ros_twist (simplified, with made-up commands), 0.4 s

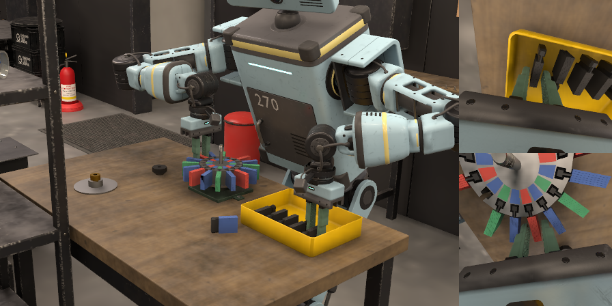R 295 -118 74, 0 0 -100, 100 2 0, 22. L 328 359 39, 0 1 -100, 1 -100 -1, 22. Base. Camera 1363 1268 682, -61 -72 -32, -77 64 2

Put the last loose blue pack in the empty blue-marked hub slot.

right_twist: {linear: {x: 0.001, y: 0.003, z: 0.076}, angular: {x: -0.02, y: 0.01, z: 0.00}}
right_gripper: {position: 0.022}
left_twist: {linear: {x: 0.021, y: -0.034, z: 0.123}, angular: {x: 0.00, y: 0.04, z: -0.11}}
left_gripper: {position: 0.034}
cmd_vel: {linear: {x: 0.000, y: 0.000}, angular: {z: 0.000}}
